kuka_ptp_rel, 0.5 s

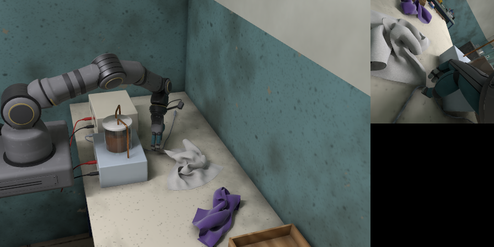R joints -3 69 37 67 127 -92 -15, 486 111 33, 0 1 -100, -46 -89 -1, 26, tips 13 20 105, 18 59 105, 3 58 106. Torso joints 582. Base. Camera 178 -1083 836, 28 82 -50, 95 -30 4

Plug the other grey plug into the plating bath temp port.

PTP_REL {A1 -0.87, A2 2.53, A3 -0.69, A4 -2.30, A5 -0.53, A6 0.42, A7 -0.06}
